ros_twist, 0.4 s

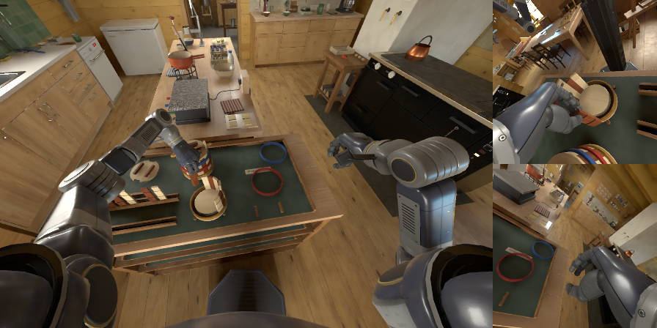R 431 -269 388, 21 0 -98, 98 -1 21, 23, tips 15 28 124, 24 66 125, 7 66 125, -10 40 66, -22 39 59. L 531 243 189, -1 0 -100, 60 80 0, 5, tips 15 -37 124, 24 -56 126, 6 -58 125, -10 -43 56, -22 -42 51. Base. Head 0 52. Camera 110 0 771, 62 0 -78, 0 -100 0

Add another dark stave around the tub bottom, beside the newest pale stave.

right_twist: {linear: {x: 0.000, y: -0.001, z: 0.000}, angular: {x: 0.00, y: 0.00, z: 0.00}}
right_gripper: {position: 0.023}
right_thumb: {thumb_x: 0.000, thumb_y: 0.000, thumb_z: 0.000}
right_index: {index_x: 0.000, index_y: 0.000, index_z: 0.000}
right_middle: {middle_x: 0.000, middle_y: 0.000, middle_z: 0.000}
right_ring: {ring_x: 0.000, ring_y: 0.000, ring_z: 0.000}
right_little: {little_x: 0.000, little_y: 0.000, little_z: 0.000}
left_twist: {linear: {x: 0.006, y: -0.017, z: -0.043}, angular: {x: -0.01, y: 0.01, z: -0.66}}
left_gripper: {position: 0.000}
left_thumb: {thumb_x: 0.000, thumb_y: 0.000, thumb_z: 0.000}
left_index: {index_x: 0.000, index_y: 0.000, index_z: 0.000}
left_middle: {middle_x: 0.000, middle_y: 0.000, middle_z: 0.000}
left_ring: {ring_x: 0.000, ring_y: 0.000, ring_z: 0.000}
left_little: {little_x: 0.000, little_y: 0.000, little_z: 0.000}
cmd_vel: {linear: {x: 0.000, y: 0.000}, angular: {z: 0.000}}
head: {pan: 0.00, tilt: 0.00}
